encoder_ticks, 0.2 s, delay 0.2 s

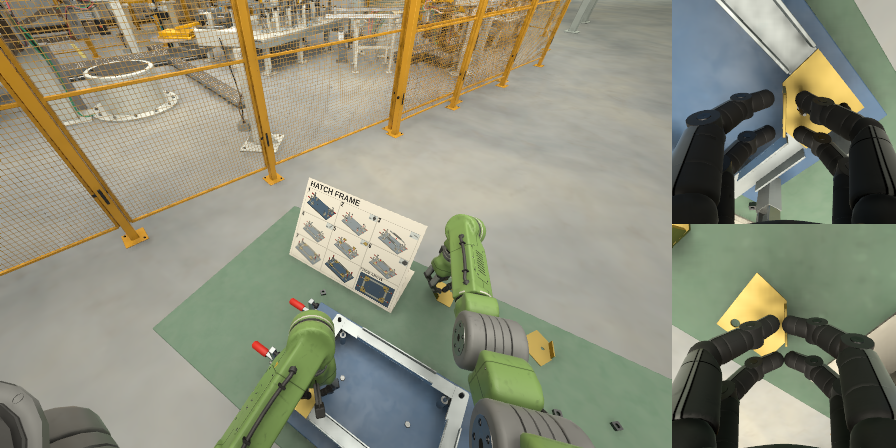R joints 10 29 27 35 36 -111 -77, 623 -293 913, 0 0 -100, -22 98 0, 1, tips 19 -11 144, 18 7 142, -18 7 143, -18 -8 143. L joints -32 -48 66 89 53 -140 10, 305 67 949, -1 3 -100, -25 97 4, 18, tips 18 17 146, 18 -16 147, -18 -16 146, -18 17 146. Torso joints 819. Base. Camera 115 4 1669, 71 5 -70, 6 -100 0
2162,2383,2351,2448,2458,789,1173,1,19,-11,144,18,7,142,-18,7,143,-18,-8,143,1689,1506,2797,3064,2645,455,2157,18,18,17,146,18,-16,147,-18,-16,146,-18,17,146,819,0,0,2048

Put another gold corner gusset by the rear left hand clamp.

2162,2381,2352,2449,2458,789,1174,17,19,-17,147,18,17,146,-18,17,146,-18,-17,146,1739,1466,3003,2940,2727,357,2388,18,18,17,147,18,-18,147,-18,-17,146,-18,18,146,819,0,0,2048
